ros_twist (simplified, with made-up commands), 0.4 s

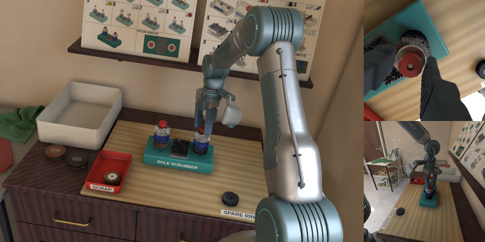R 610 119 174, -4 -3 -100, -81 -59 5, 37. Camera -409 270 855, 84 -5 -54, 1 -99 11

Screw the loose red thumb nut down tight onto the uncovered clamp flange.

twist: {linear: {x: 0.018, y: -0.003, z: -0.002}, angular: {x: 0.01, y: 0.00, z: 1.07}}
gripper: {position: 0.000}
